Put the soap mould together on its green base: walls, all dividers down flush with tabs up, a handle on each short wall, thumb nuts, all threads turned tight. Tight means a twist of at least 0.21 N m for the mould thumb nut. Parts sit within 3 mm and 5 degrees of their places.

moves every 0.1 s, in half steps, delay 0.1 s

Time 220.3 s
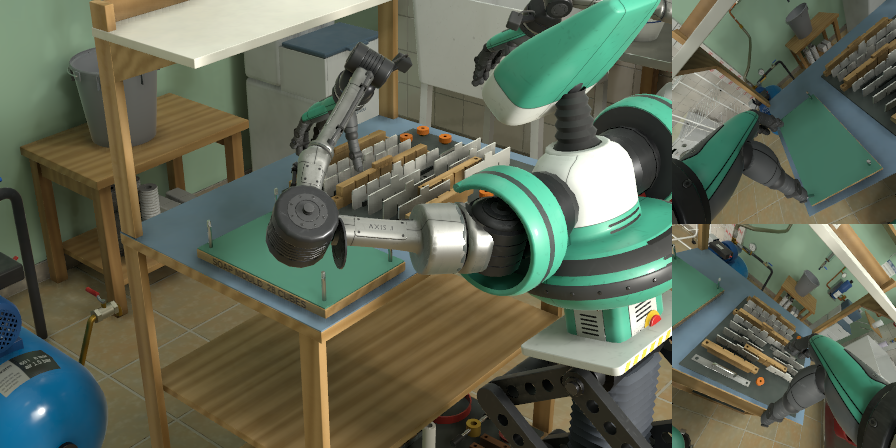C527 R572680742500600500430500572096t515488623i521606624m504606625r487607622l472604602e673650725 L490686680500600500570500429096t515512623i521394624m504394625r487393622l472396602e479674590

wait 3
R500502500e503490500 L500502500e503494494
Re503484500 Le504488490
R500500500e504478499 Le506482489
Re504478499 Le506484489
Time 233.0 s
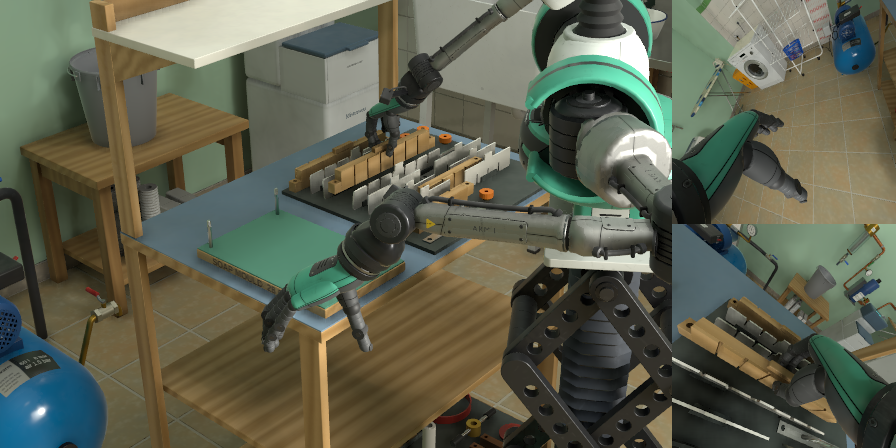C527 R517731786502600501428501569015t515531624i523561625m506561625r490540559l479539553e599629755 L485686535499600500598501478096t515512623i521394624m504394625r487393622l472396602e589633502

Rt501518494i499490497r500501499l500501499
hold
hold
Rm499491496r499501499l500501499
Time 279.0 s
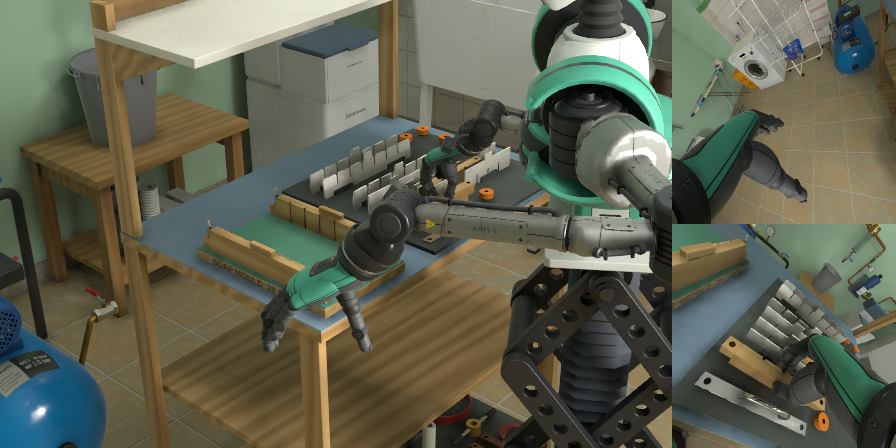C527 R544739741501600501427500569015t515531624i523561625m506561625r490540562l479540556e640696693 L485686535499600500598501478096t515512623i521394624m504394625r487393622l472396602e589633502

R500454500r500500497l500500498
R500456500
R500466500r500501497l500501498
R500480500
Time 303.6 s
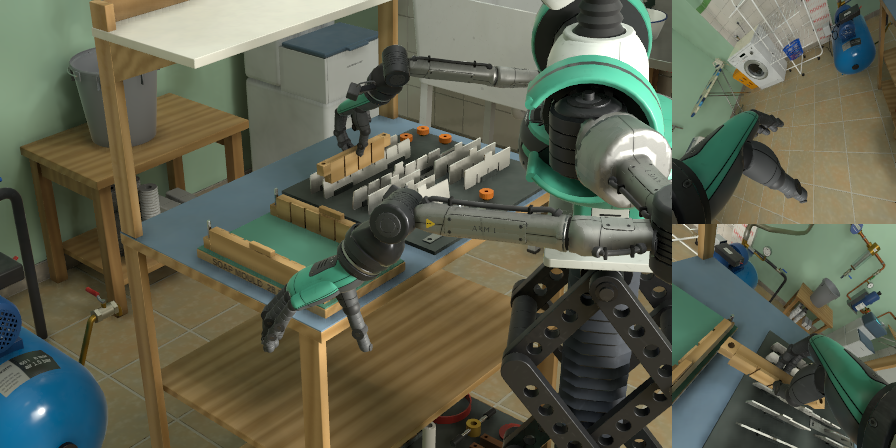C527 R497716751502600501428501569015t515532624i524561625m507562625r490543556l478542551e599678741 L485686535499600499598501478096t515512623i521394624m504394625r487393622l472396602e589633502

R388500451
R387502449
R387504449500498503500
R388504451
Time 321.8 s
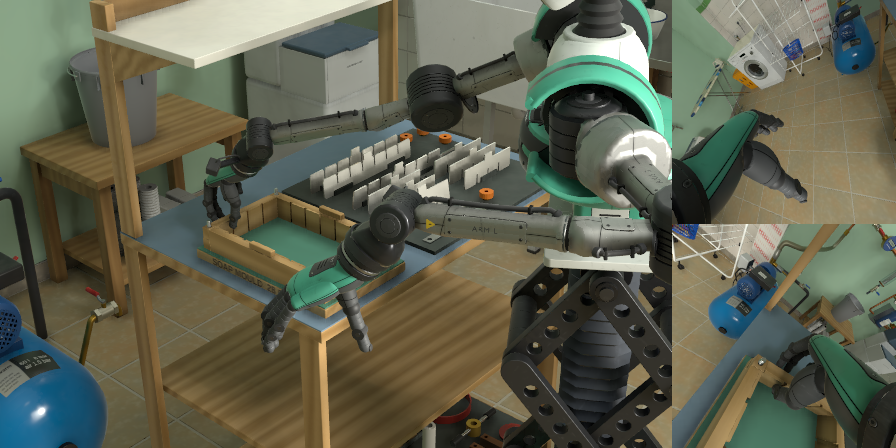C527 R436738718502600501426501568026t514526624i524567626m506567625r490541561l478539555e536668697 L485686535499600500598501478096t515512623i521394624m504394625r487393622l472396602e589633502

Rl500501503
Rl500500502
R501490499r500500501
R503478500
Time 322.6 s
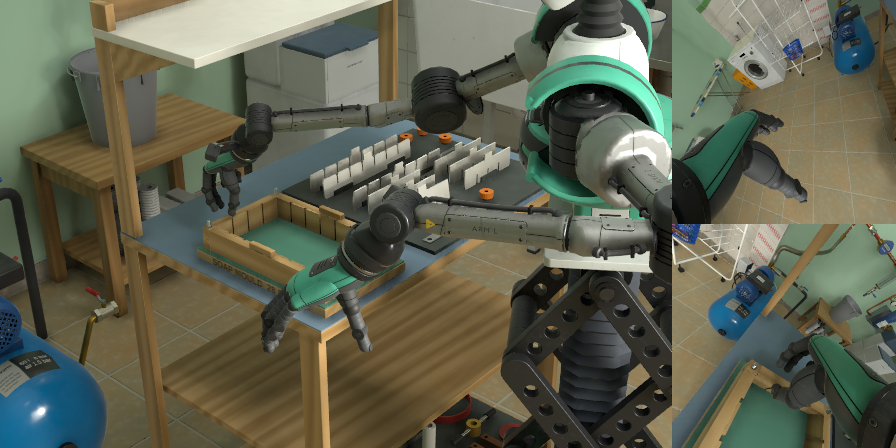C527 R436729718502600501427501568026t515527624i524567626m506567625r490541566l479539560e538670700 L485686535499600500598501478096t515512623i521394624m504394625r487393622l472396602e589633502

R500474500
R500488500e503494508
hold
hold
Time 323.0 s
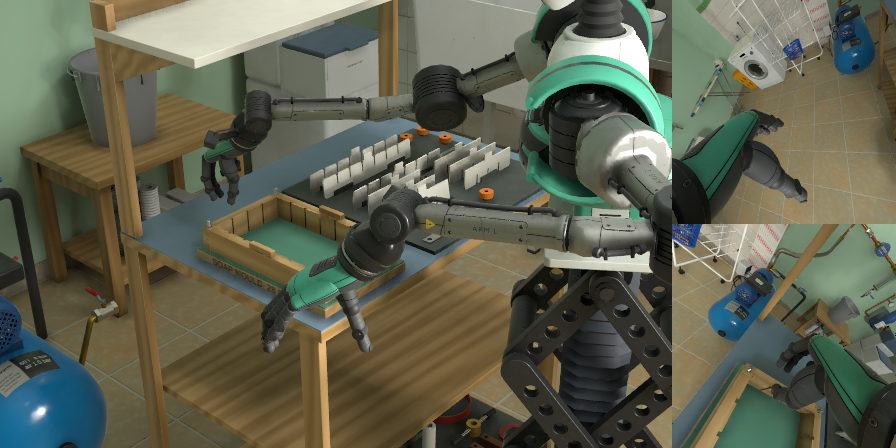C527 R436724718502600501427501568026t515527624i524567626m506567625r490541566l479539560e538670702 L485686535499600500598501478096t515512623i521394624m504394625r487393622l472396602e589633502

hold
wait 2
R499500499
hold
hold
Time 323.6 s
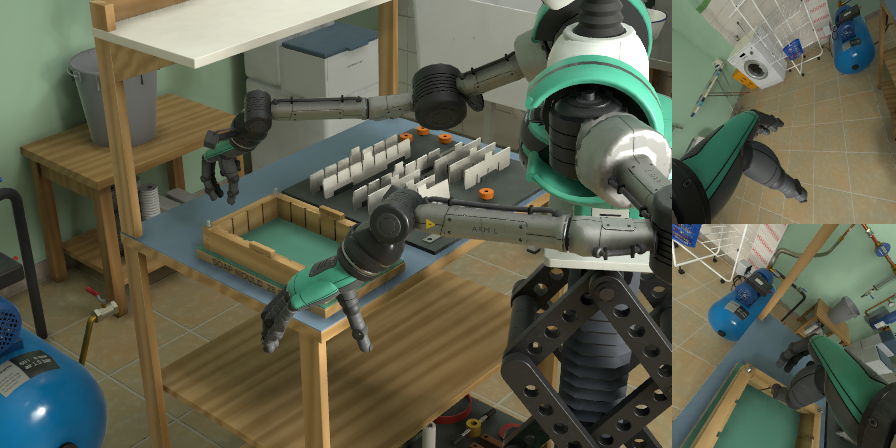C527 R435724718502600501427501568026t515527624i524567626m506567625r490541566l479539560e538669703 L485686535499600500598501478096t515512623i521394624m504394625r487393622l472396602e589633502

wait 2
Rt500496501i500506501m500496498
Rt500484502i498518502m499484486
Rt500473501i497530500m499477469
Rt500470499i494528498m500483458
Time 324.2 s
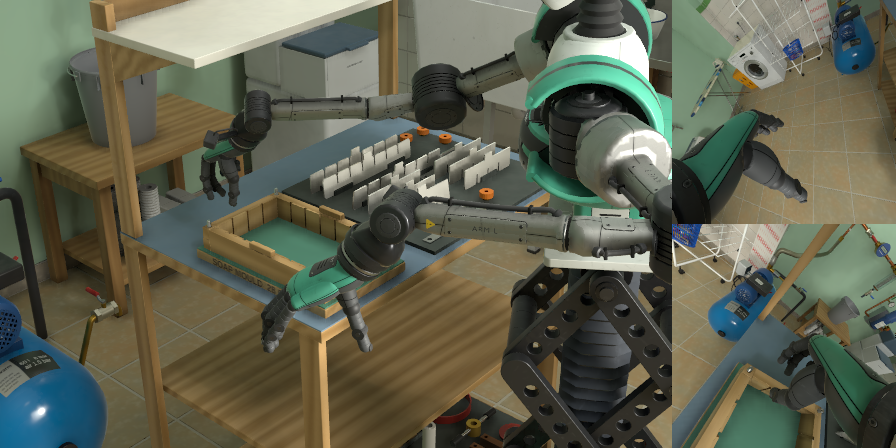C527 R435724718502600501427501568037t515516626i523581628m505555615r490541566l479539560e538669702 L485686535499600500598501478096t515512623i521394624m504394625r487393622l472396602e589633502

Rt500477497i494519496m501494468
Ri495508497
R500498500m501500495
Rm500500498
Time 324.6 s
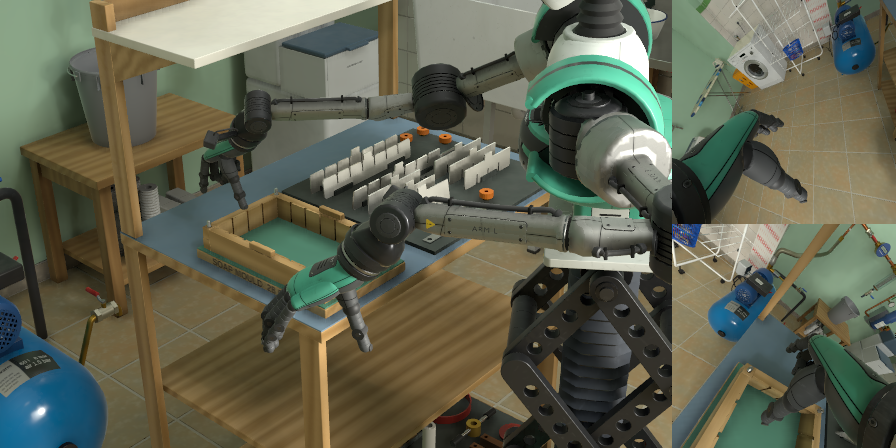C527 R435724718502600501427501568070t515489623i516605624m506544576r490541566l479539560e538669702 L485686535499600500598501478096t515512623i521394624m504394625r487393622l472396602e589633502

hold
Rm500500499
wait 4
R518498513t500504501i500489502
R538494527t500509501i500483502
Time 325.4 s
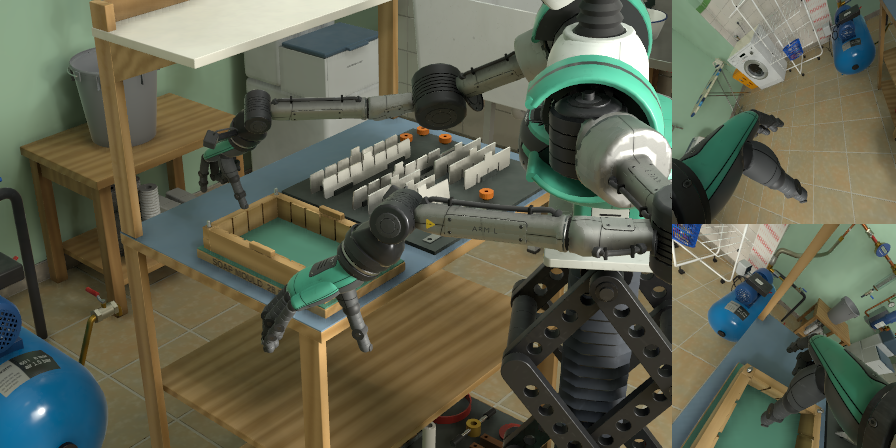C527 R436724718502600501427501568071t515488623i515605624m506544574r490541566l479539560e538669702 L485686535499600500598501478096t515512623i521394624m504394625r487393622l472396602e589633502

R564492547t500512501i500484501
R579490556500502500500t500513500i500488500
R592490563500502500500t500512500i500488500
R593488565500502500500t500512500i500488500
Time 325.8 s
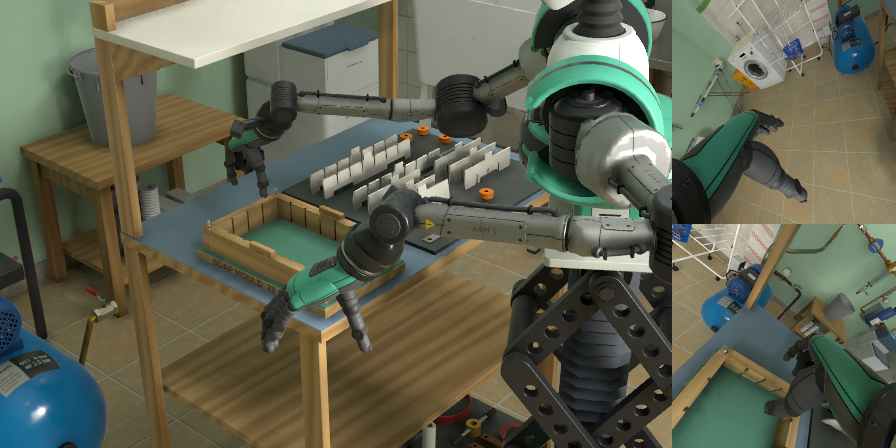C527 R449722727501600501427500569046t515503624i515584625m506544574r490541566l479539560e550678713 L485686535499600500598501478096t515512623i521394624m504394625r487393622l472396602e589633502

R593490565t500512500i500488500
R592492563499502499500t500511500i500488500e588510562
R593496565499502499500t500510500i500488500
R593498565t500509500i500495500
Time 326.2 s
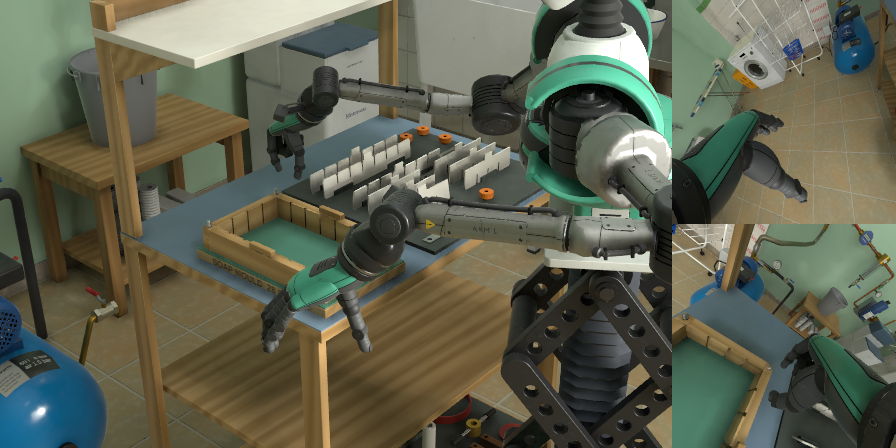C527 R468720740501600501428500570023t515518624i515568626m506543574r490541566l479539560e568684727 L485687535499600500598501478096t515512623i521394624m504394625r487393622l472396602e589633502

R593502565499502499500t500510500i500495500
R593506565t500508500i500499500
R592510566500502500500t500505499i501491498m500500499l500500499
R591514565500504500500t500501500i500499500m499500500l500499500
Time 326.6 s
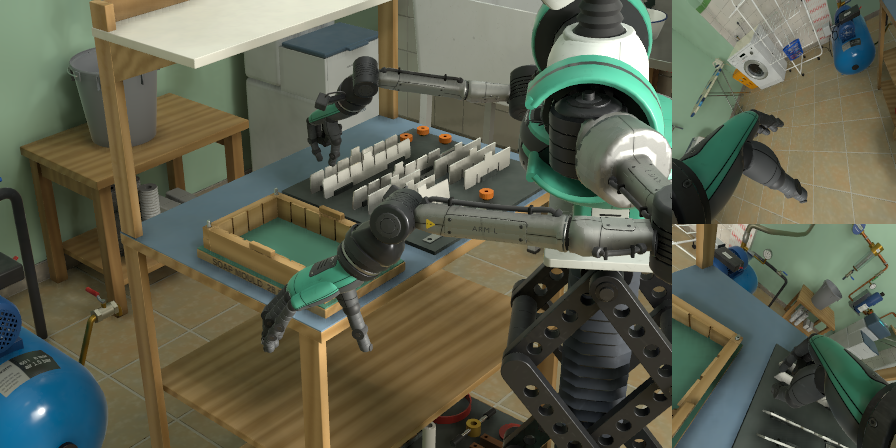C527 R488721754501600501429500570010t515528625i516562626m506544574r490541566l479539560e587682737 L485686535499600500598501478096t515512623i521394624m504394625r487393622l472396602e589633502

R591518565t500502500i500499500m500500501
R591520562t501511497i501492497m500500498r500500498l500500499e588454528
R591520562501502499500t500502500i500501500m501500500r500499500l500501500
R586520561t500502500i500499500
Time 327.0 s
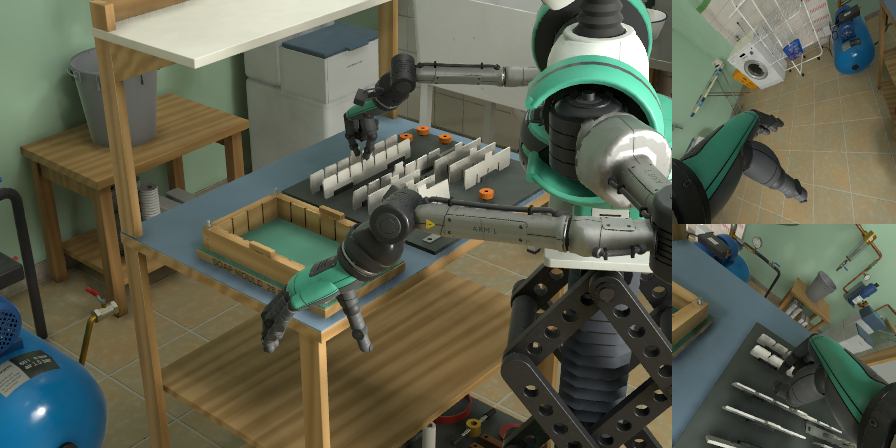C527 R506725767500600501430500572000t516535623i516555623m506544573r490541565l479539559e607675743 L485686535499600500598501478096t515512623i521394624m504394625r487393622l472396602e589633502

R579518556t500506498i501495498m500500498r500500498l500500498
R569518549499502499500t499498501i499503501m499500500r500500501l501500500
R550516535i499506502r500500501
R530516521t500495502m500500502l500500501
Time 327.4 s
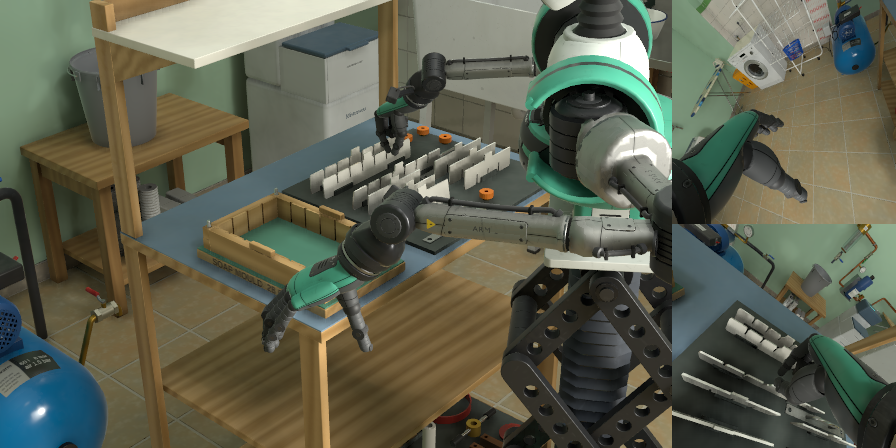C527 R522729778501600500431500573000t515535624i516557624m506544573r490540565l479539559e621669743 L485686535499600500598501478096t515512623i521394624m504394625r487393622l472396602e589633502

R513508510
R504504501
hold
hold
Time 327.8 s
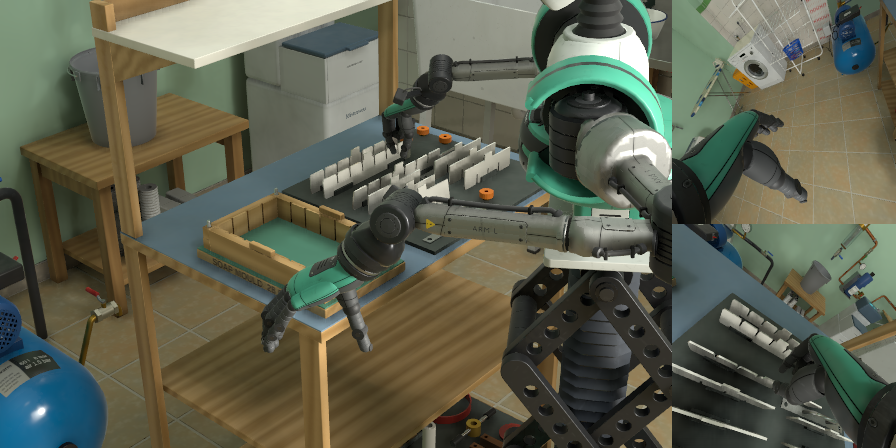C527 R525730779501600500431500573005t515532625i516561626m506544574r490540566l478539559e624669742 L485686535499600500598501478096t515512623i521394624m504394625r487393622l472396602e589633502

hold
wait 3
R501516499
R501532499
R501538499
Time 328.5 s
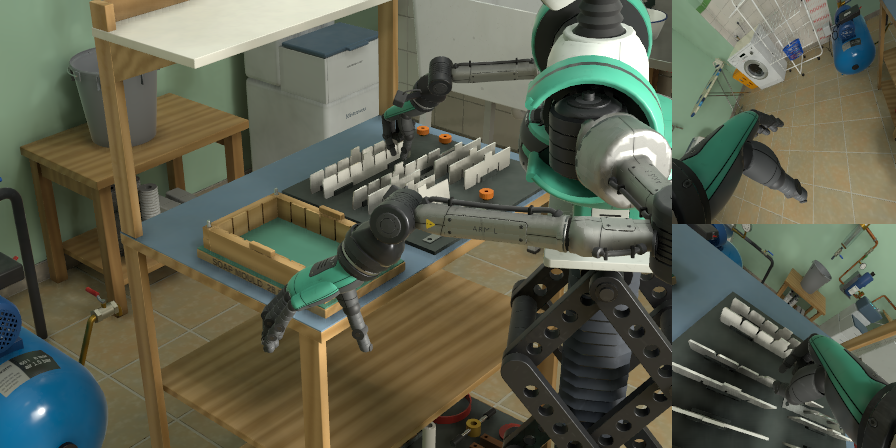C527 R525732779501600501431501573005t515532625i516561626m506544574r490540566l478539559e623670742 L485686535499600500598501478096t515512623i521394624m504394625r487393622l472396602e589633502

R500532500
R500520500
hold
hold
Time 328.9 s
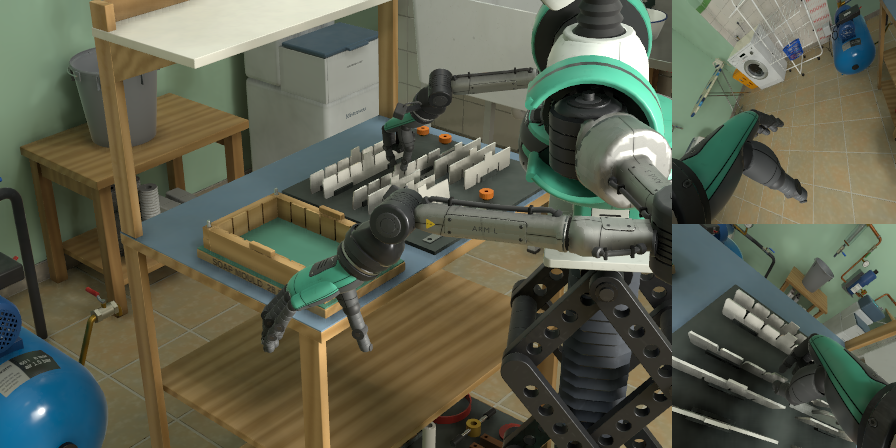C527 R525738779501600501431500573005t515532625i516561626m506544574r490540566l478539559e622672741 L485686535499600500598501478096t515512623i521394624m504394625r487393622l472396602e589633502

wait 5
Rt500507500i501494500
hold
Rt500507500i501494500
Rt500506500i501494500
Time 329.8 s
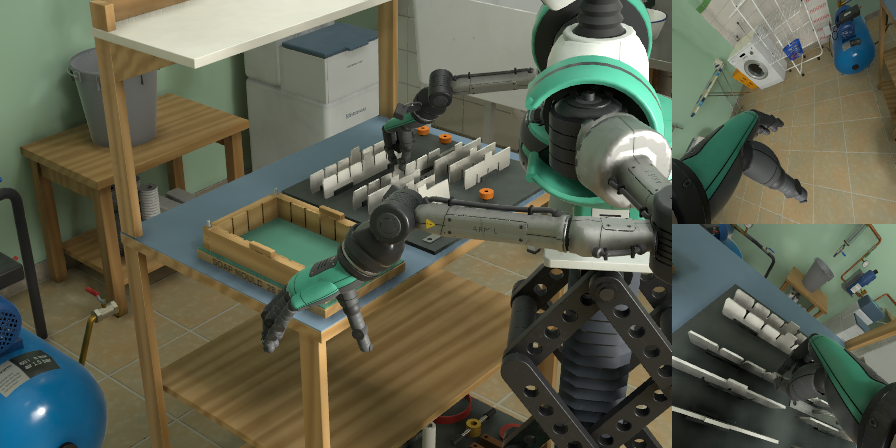C527 R525738779501600501431500573000t515538625i516556626m506544574r490540566l478539559e623672741 L485686535499600500598501478096t515512623i521394624m504394625r487393622l472396602e589633502

R500494500t500505499i500495499m500500499
R500482500t501508497i501492497m500500497r500500498l501500498
R500470500r500500497e504484507
R500458500t501510497i502491497m500500497r500500497l501500497e506480508
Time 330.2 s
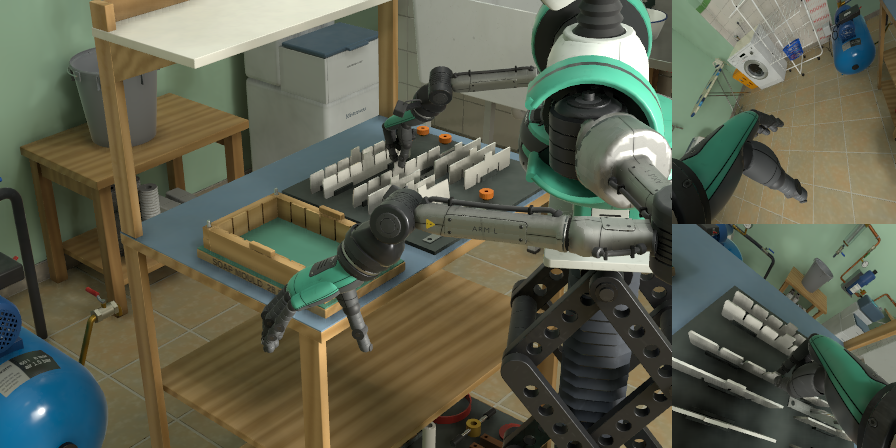C527 R525736779501600501431500573000t515540625i516554626m506544572r490540565l479539558e623672741 L485686535499600500598501478096t515512623i521394624m504394625r487393622l472396602e589633502

R500454500i501491497m500500497r500500497e507482507
R501460499t500509497m500500497r500500497l500500498e506488506
R500474500m500500497r500500497l500500498e503492503
R500488500e501496501
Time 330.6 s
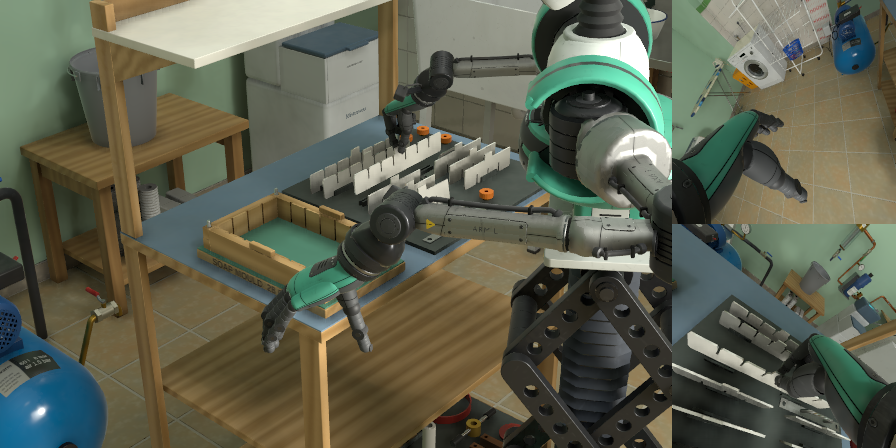C527 R525727779501600501431500573000t515541625i516554626m506544569r490540561l479539555e624668743 L485687535499600500598501478096t515512623i521394624m504394625r487393622l472396602e589633502

Rt501508497m500500497r500501498l500501498
hold
hold
R500478500m500501499r499501499l500501499
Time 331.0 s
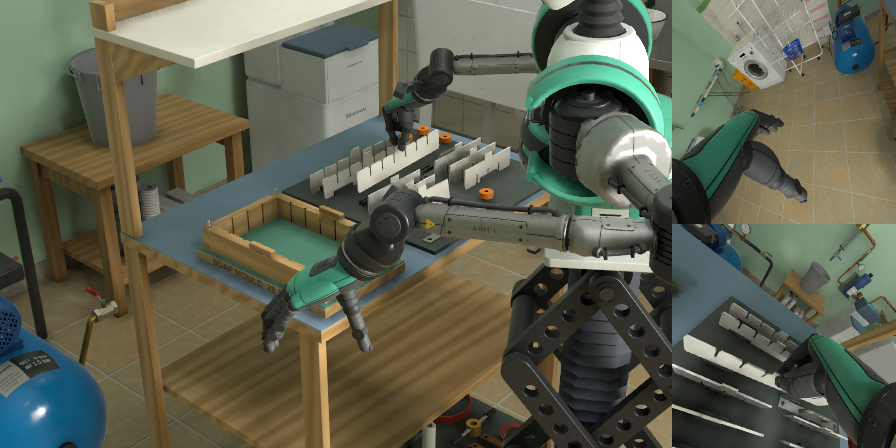C527 R525727779501600501431500573000t515541624i516554626m506544566r490540559l479540553e624668743 L485686535499600500598501478096t515512623i521394624m504394625r487393622l472396602e589633502

R499456499
R496444490500496500500
R490450482500488500500r500501499
R483466472500482500500
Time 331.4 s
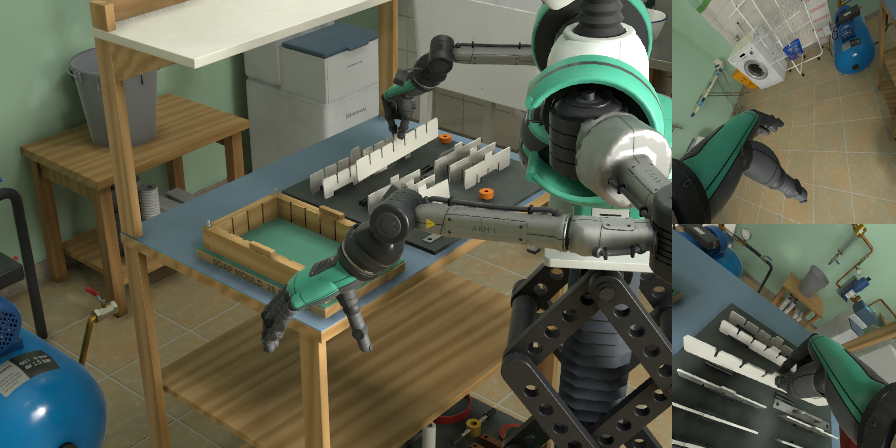C527 R524718778501600501430500571000t515541624i516554626m506545565r490541558l478541552e625666743 L485686535499600500598501478096t515512623i521394624m504394625r487393622l472396602e589633502

R479484465501478501500
R470496453501472501500e492484511
R465500445501466501500
R460500438500462500500
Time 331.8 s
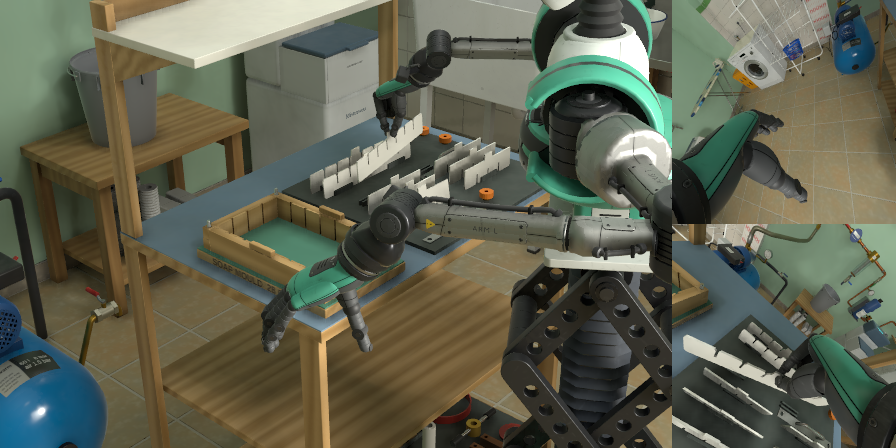C527 R519715770500600502418499558000t515541624i516554626m506545565r490542557l478541552e624664745 L485686535499600500598501478096t515512623i521394624m504394625r487393622l472396602e589633502

R459498436499460501500
R457498435500460503500
R457500435500460503500
R457500435499460501500
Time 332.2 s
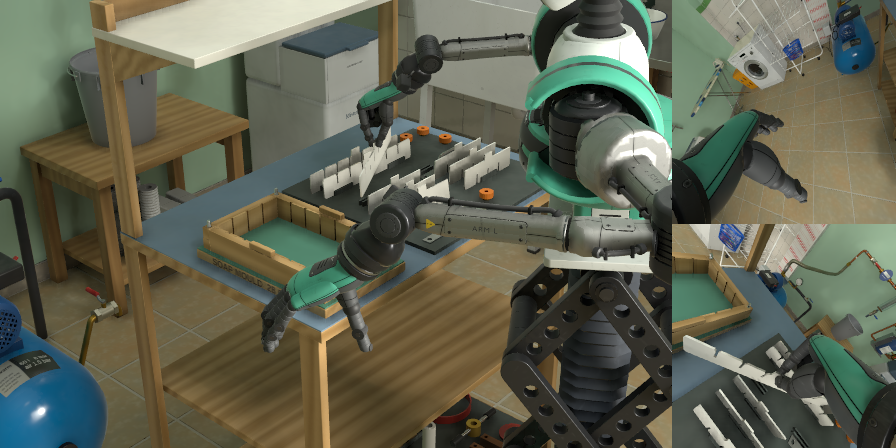C527 R510715757499600502405499533000t515541624i516554626m506545565r490542557l478541552e619659748 L485686535499600500598501478096t515512623i521394624m504394625r487393622l472396602e589633502

R459500436499460501500
R459500436499460504500
R459500436497460503500
R459500436497460503500
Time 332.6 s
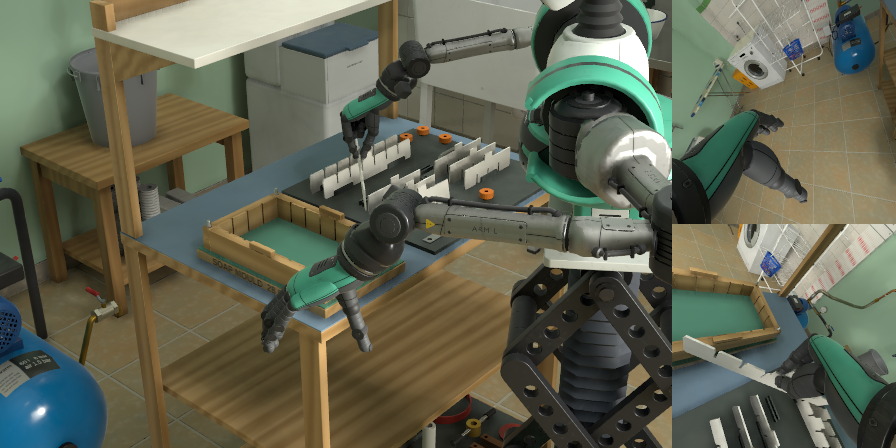C527 R502716743498600501400498504000t515541624i516554626m506545565r490542557l478541552e611654752 L485686535499600499598501478096t515512623i521394624m504394625r487393622l472396602e589633502

R457498435499460501500
R457500435500460503500
R457498435500460503500
R457500435497460503500
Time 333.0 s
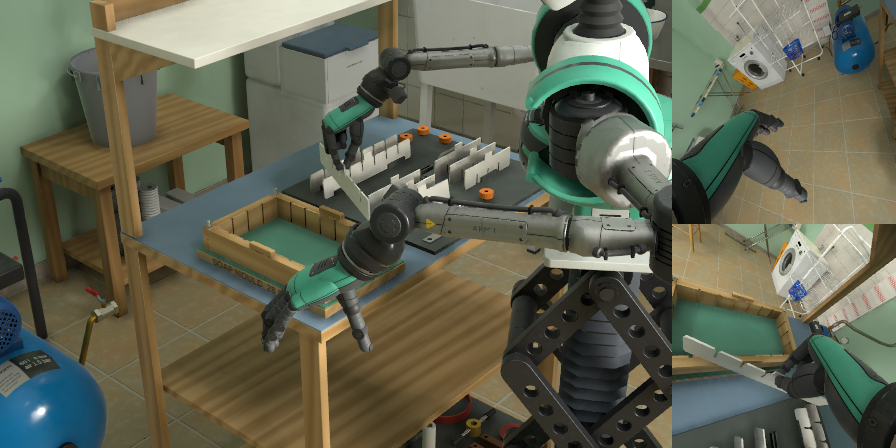C527 R493716730497600500403497476000t515541624i516554626m506545565r490542557l478541552e602665749 L485686535499600499598501478096t515512623i521394624m504394625r487393622l472396602e589633502

R457498435497460503500
R460498438499462501500
R462498442500464503500t502508498
R467502451500470503500
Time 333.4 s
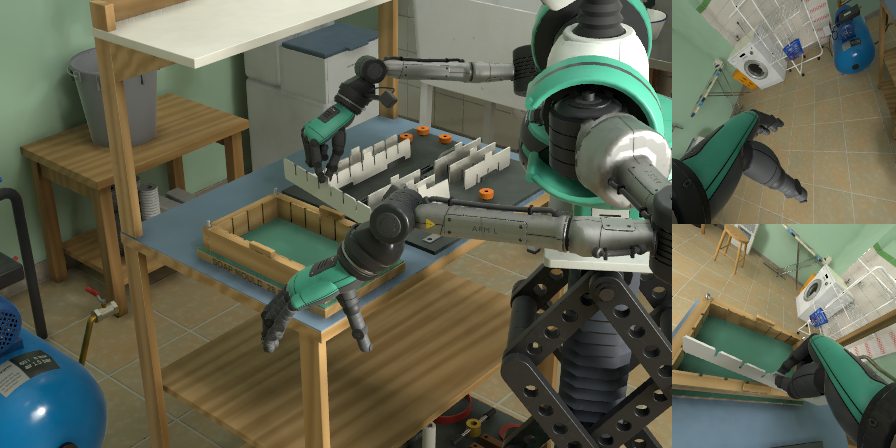C527 R484716717497600498414496450000t515541624i516554626m506545565r490542557l478541552e590673744 L485686535499600499598501478096t515512623i521394624m504394625r487393622l472396602e589633502

R476508462499476501500
R483520475500484500500
R490528484500490500500
R494522492
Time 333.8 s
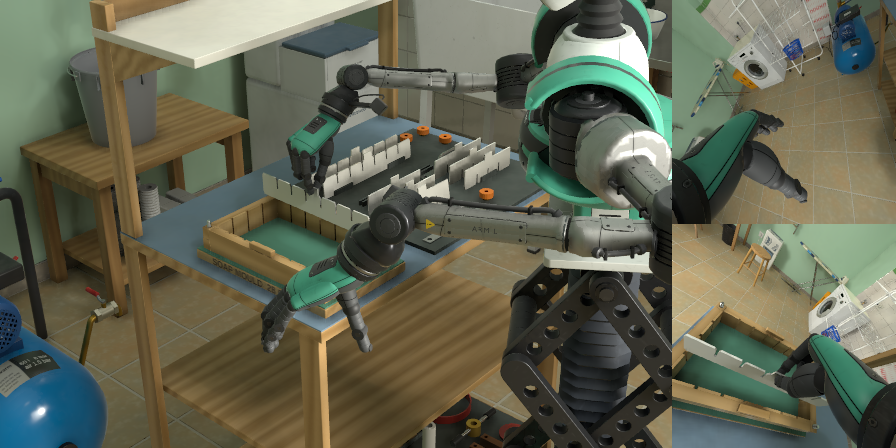C527 R480719709497600497423496437000t515540625i516554626m506545565r490542557l478541552e581677739 L485686535499600500598501478096t515512623i521394624m504394625r487393622l472396602e589633502

hold
hold
hold
hold
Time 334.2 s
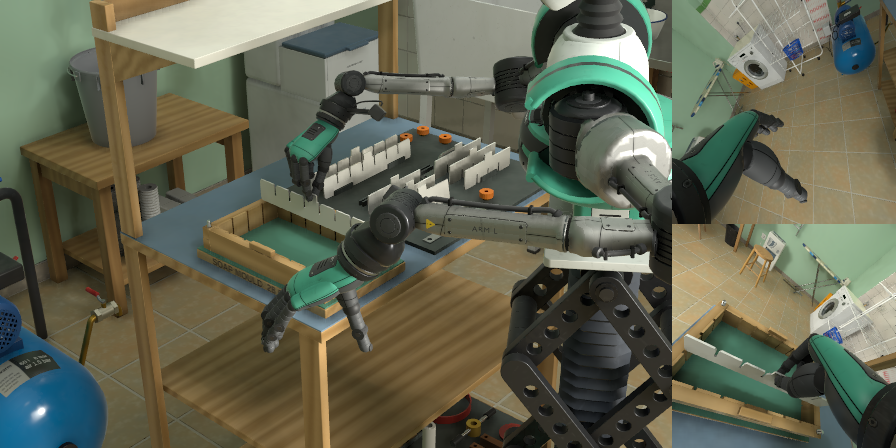C527 R479721709496600497423495436000t515540625i516554626m506545565r490542557l478541552e580678738 L485686535499600500598501478096t515512623i521394624m504394625r487393622l472396602e589633502

hold
hold
R501504501499498501500
R503508500497496503500
R501510499
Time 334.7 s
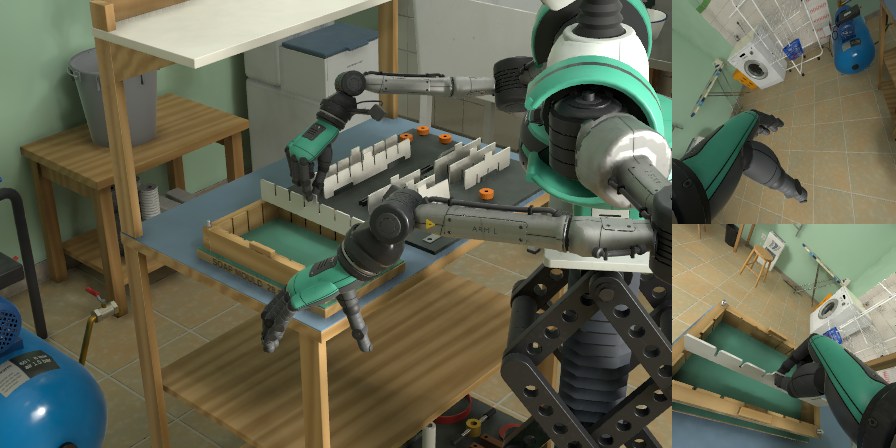C527 R479721709496600497424495436000t515540625i516554626m506545565r490542557l478541552e580678738 L485686535499600500598501478096t515512623i521394624m504394625r487393622l472396602e589633502

R499510499
R500508500
R500508500
R500508500
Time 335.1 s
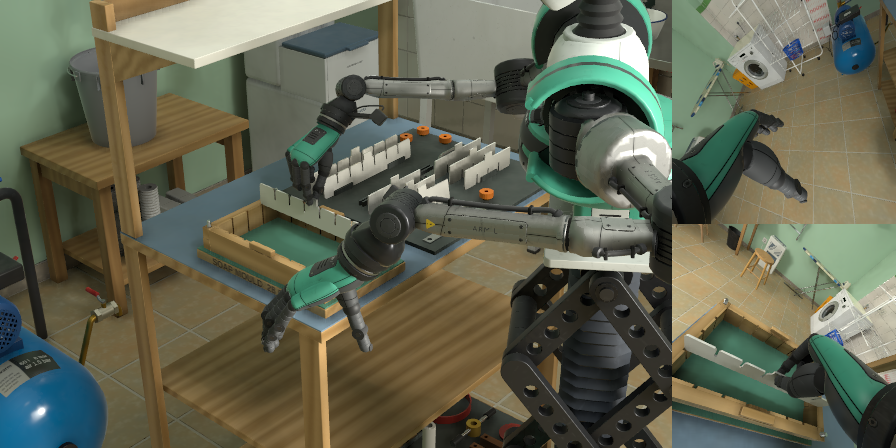C527 R479723709495600496425493435000t515540625i516554626m506545565r490542557l478541552e581679738 L485686535499600500598501478096t515512623i521394624m504394625r487393622l472396602e589633502

R500510500
R500510500
R500508500
R500504500
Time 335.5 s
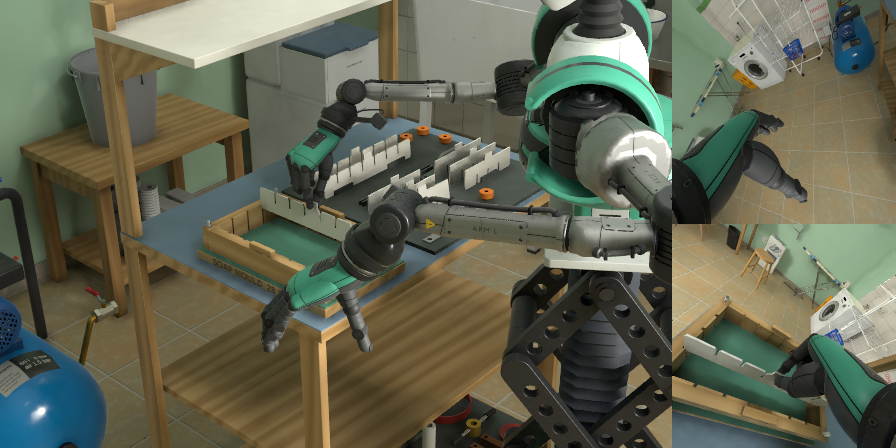C527 R479725709495600496424493435000t515540625i516554626m506545565r490542557l478541552e581680737 L485686535499600500598501478096t515512623i521394624m504394625r487393622l472396602e589633502

hold
hold
R500510500501500499500
R500522500
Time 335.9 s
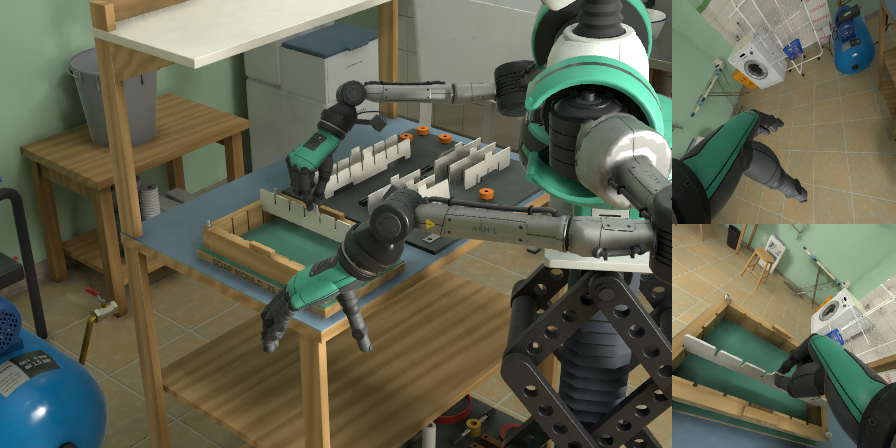C527 R479726709495600496424494435000t515540625i516554626m506545565r490542557l478541552e581680737 L485686535499600500598501478096t515512623i521394624m504394625r487393622l472396602e589633502

R500528500
R500528500
R500528500
R501524499
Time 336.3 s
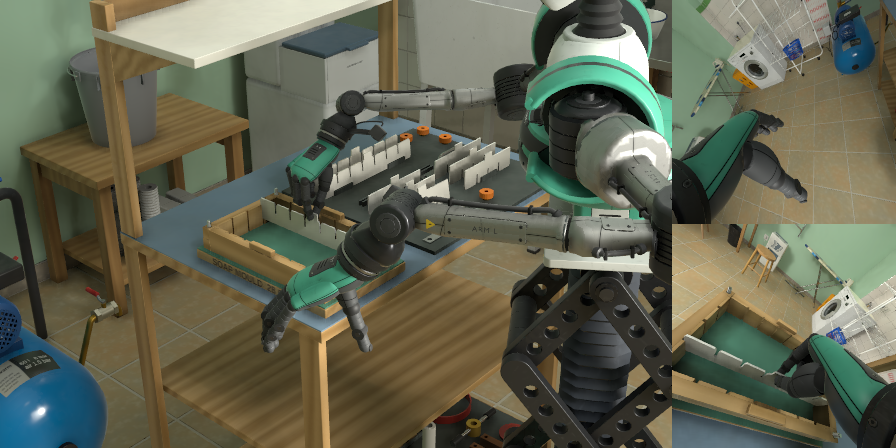C527 R479732708496600496424494435000t515540625i516554626m506545565r490542557l478541552e580681736 L485686535499600500598501478096t515512623i521394624m504394625r487393622l472396602e589633502

R501514501
R500504500t501506498i501493498
Rt500502499i500498499
Rt500499500i500501500
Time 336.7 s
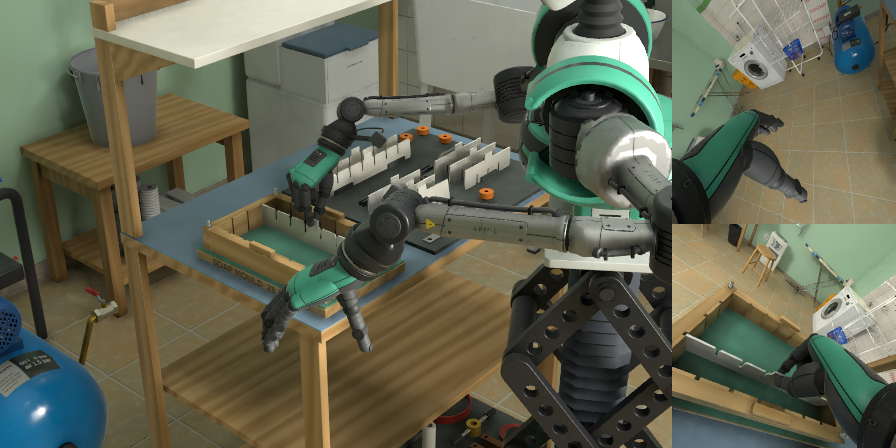C527 R479734708496600496424494435000t515540625i516554626m506545565r490542557l478541552e580682735 L485686535499600500598501478096t515512623i521394624m504394625r487393622l472396602e589633502

Rt500499500
Rt500498500i500502500
Rt500497500i499502500
Rt500494500i499505500m500500501r500500501l500500501
Rt500494500i499506500m500500502r500500502l500500503
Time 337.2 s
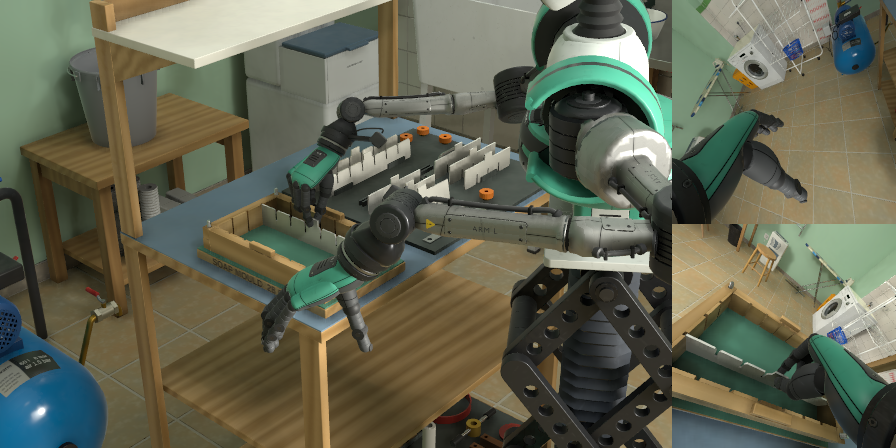C527 R479734708496600496424494435000t515538625i516556626m506545565r490542557l478541552e580682735 L485686535499600500598501478096t515512623i521394624m504394625r487393622l472396602e589633502

Rm500497505r500499506l500500503
Ri500502500m500498505l501498504
Rm500500502r500500503
Rm500500502r500500502l500500502
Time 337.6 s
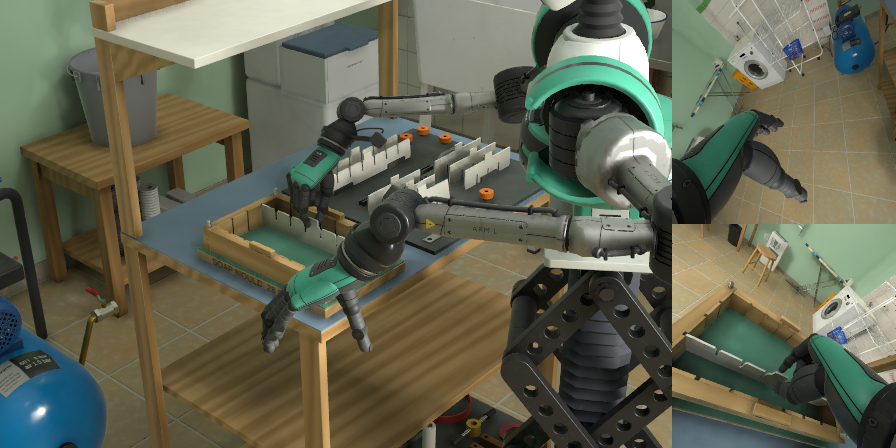C527 R479734708496600496424494435005t515532625i515562626m507543570r490541562l478540556e580682735 L485686535499600500598501478096t515512623i521394624m504394625r487393622l472396602e589633502

Rm500500502r500500502l500500502
hold
Rm500500502r500500501
Rr500499501
Rm500501502
R500496500
R501478501
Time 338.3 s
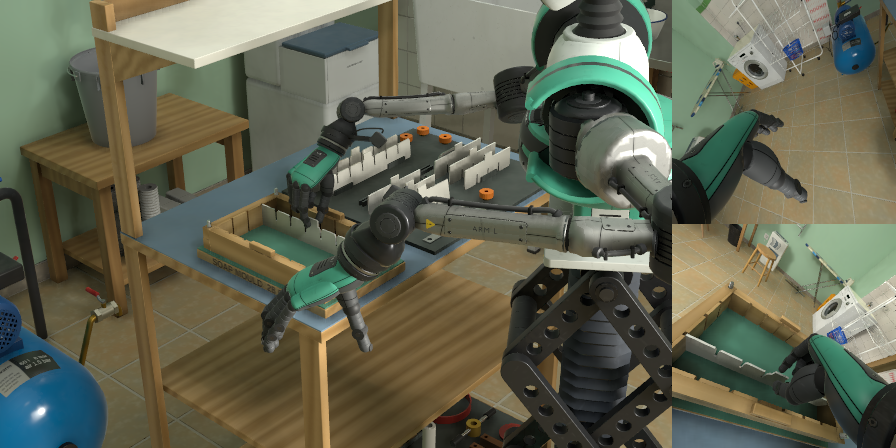C527 R479734708496600496424494435006t515532625i516562626m507543574r490540566l478539559e580682735 L485686535499600500598501478096t515512623i521394624m504394625r487393622l472396602e589633502

R501458504500502500500
R506450517500508500500
R511456528501514499500
R517472542500520497500
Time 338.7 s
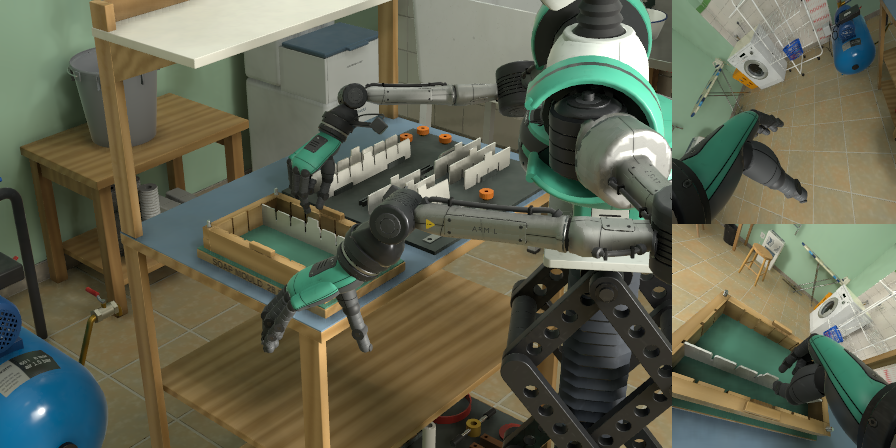C527 R480726711496600497422494438006t515532625i516562626m507544574r490540566l478539559e581680737 L485686535499600500598501478096t515512623i521394624m504394625r487393622l472396602e589633502

R519484552499526499500
R521492564500534500500
R524492572501538499500
R524492578501540499500
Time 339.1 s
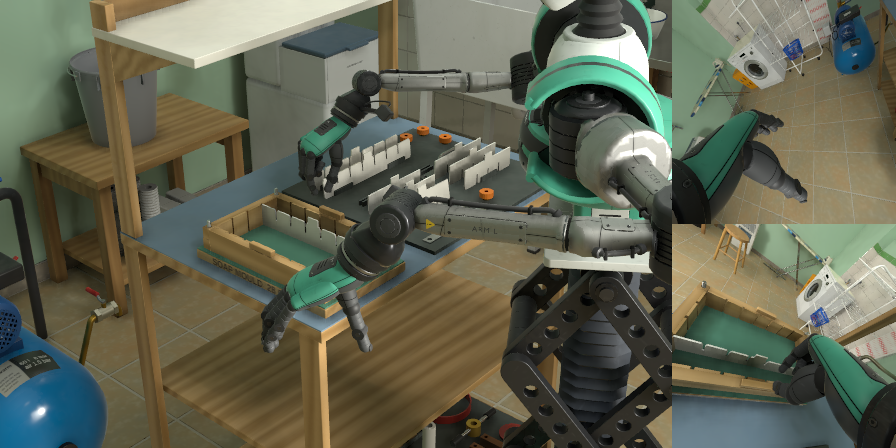C527 R484723722496600498411495455006t515532625i516562626m507544574r490540566l478539559e589676742 L485686535499600500598501478096t515512623i521394624m504394625r487393622l472396602e589633502

R524492578500540497500
R527494578500540497500
R527496578501540499500
R524498578501540499500
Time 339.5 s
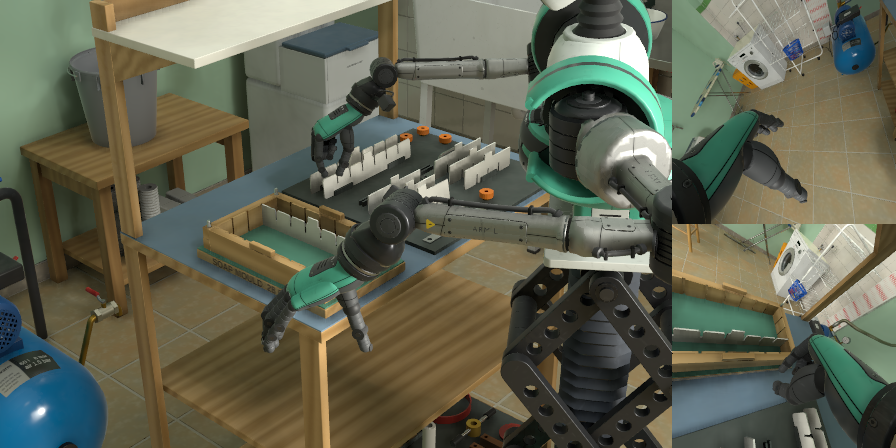C527 R489721739496600499402496482006t515532625i516562626m507544574r490540566l478539559e597671746 L485686535499600500598501478096t515512623i521394624m504394625r487393622l472396602e589633502

R524500578501540499500
R526504579500540497500
R526506579500540497500
R526510579500540497500
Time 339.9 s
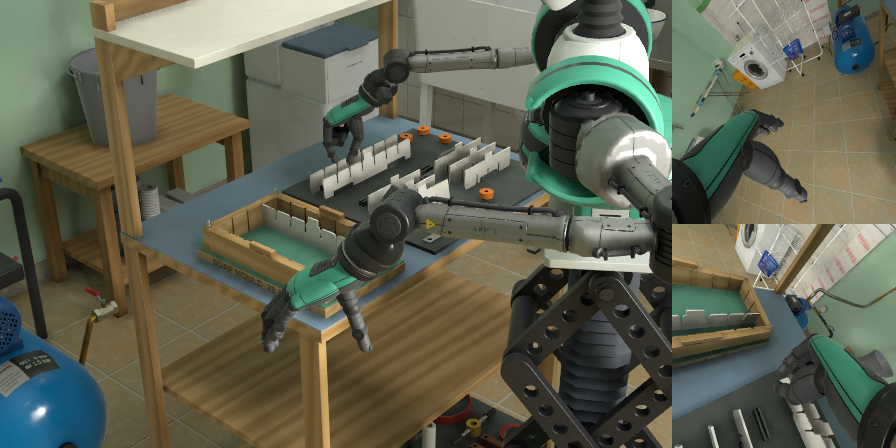C527 R495722755498600500401498511006t515532625i516562626m507544574r490540566l478539559e603666749 L485686535499600500598501478096t515512623i521394624m504394625r487393622l472396602e589633502

R527512578501540499500
R527514578501540499500
R526516579500540497500
R526518579500540497500
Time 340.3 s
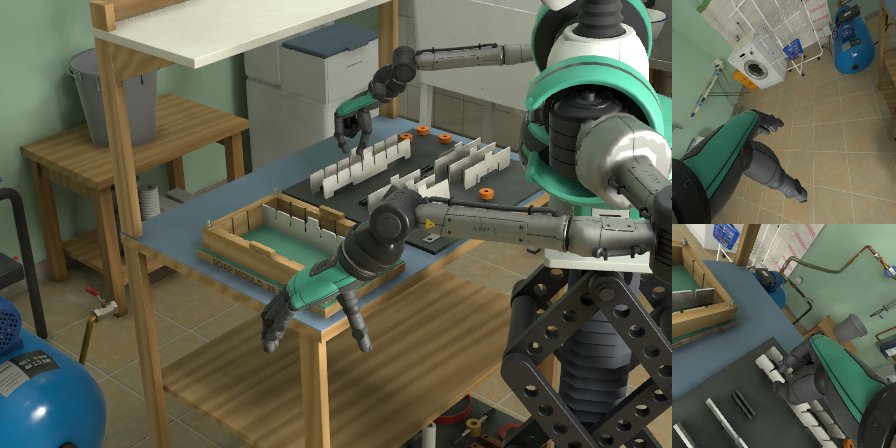C527 R500724771499600501408498539006t515532625i516562626m507544574r490540566l478539559e606664749 L485686535499600500598501478096t515512623i521394624m504394625r487393622l472396602e589633502

R524518578500540497500
R526518576503538497500
R524516572501536499500
R519512558501530499500
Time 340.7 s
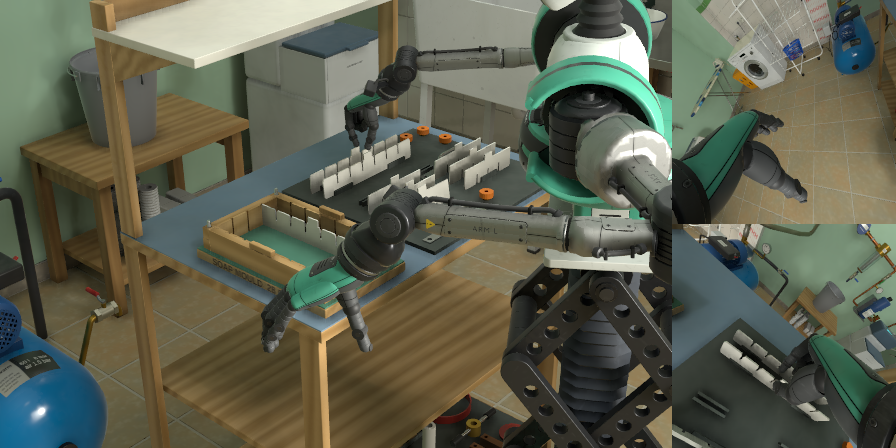C527 R506728788501600501422500563006t515532625i516562626m507544574r490540566l478539559e605666748 L485686535499600500598501478096t515512623i521394624m504394625r487393622l472396602e589633502

R511508540501520499500
R506506520501510499500
hold
hold
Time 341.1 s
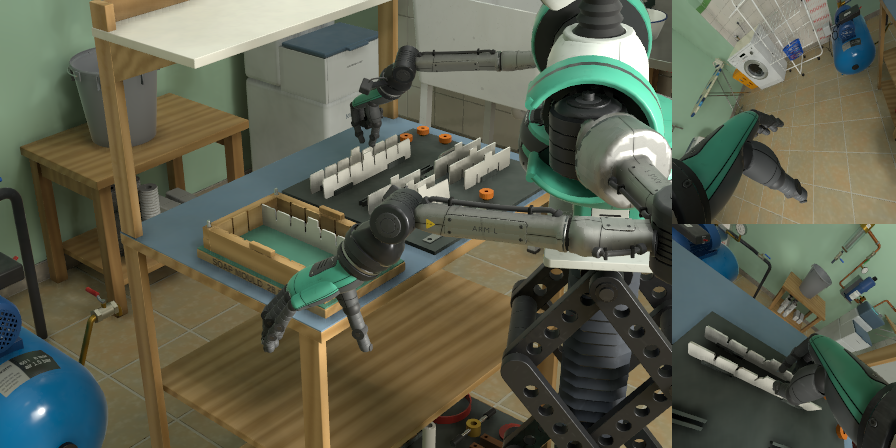C527 R508730795501600501431500572006t515532625i516562626m507544574r490540566l478539559e604668748 L485686535499600500598501478096t515512623i521394624m504394625r487393622l472396602e589633502

hold
hold
R500514497
R500530497
R500538497
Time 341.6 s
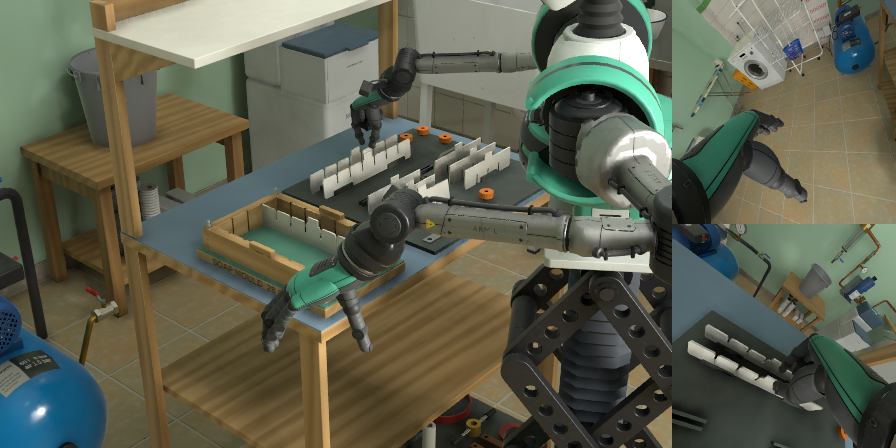C527 R508732794501600501431500572006t515532625i516562626m507544574r490540566l478539559e603668747 L485686535499600500598501478096t515512623i521394624m504394625r487393622l472396602e589633502

R499532499
R500518500
hold
hold
